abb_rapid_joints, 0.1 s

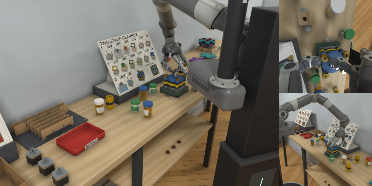R joints -36 64 -51 91 24 73 105, 603 -3 110, -21 -11 -97, -87 -44 24, 18, tips 0 -24 158, 30 111 168, 0 18 160, -30 111 168. Torso joints 895. Base. Camera -662 644 647, 85 -29 -44, -32 -95 1
MoveAbsJ [-36.4,64.2,-50.8,90.5,24.2,73.4,105.4], vmax, fine, tool0;
g_MoveTo 17.8;
Set_thumb [0.0,-23.5,158.1];
Set_index [30.3,111.4,167.6];
Set_middle [0.0,17.6,160.2];
Set_ring [-30.3,111.3,167.5];
Set_torso [894.9];
Set_base [0.0,0.0,0.0];

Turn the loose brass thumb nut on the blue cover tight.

MoveAbsJ [-34.8,67.0,-54.3,89.2,29.5,81.7,122.9], vmax, fine, tool0;
g_MoveTo 3.1;
Set_thumb [0.0,-18.7,155.9];
Set_index [30.3,103.3,172.6];
Set_middle [0.0,10.5,156.1];
Set_ring [-30.3,103.2,172.5];
